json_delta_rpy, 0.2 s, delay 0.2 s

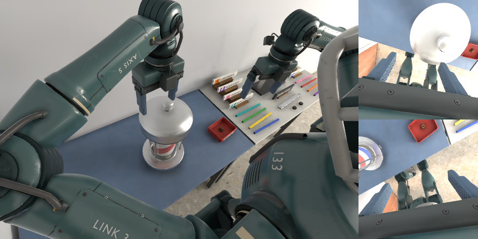R 312 -185 403, 0 0 -100, -27 -96 0, 110. L 405 145 429, 1 0 -100, 11 -99 0, 83. Base. Camera 122 315 766, 47 -43 -77, -56 -82 11

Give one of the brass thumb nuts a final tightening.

{"left": {"position": {"x": -23.5, "y": 36.9, "z": -7.0}, "rotation": {"roll": 0.2, "pitch": 0.1, "yaw": 2.8}, "grip": 1.00}}
